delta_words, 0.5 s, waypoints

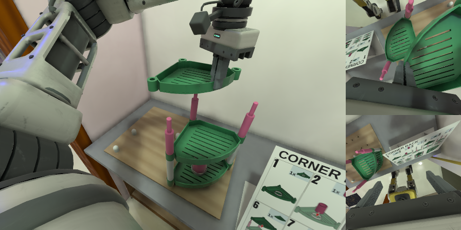R 306 45 113, 0 100 0, 76 0 -65, 110. L 108 162 323, 0 100 0, -44 0 90, 2. Base. Head 40 39. Camera 552, 0 63 77, 100 0 0

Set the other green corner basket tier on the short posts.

R right 0 L right 22 down 16 near 36 tipaway 0 close 2 B500500500
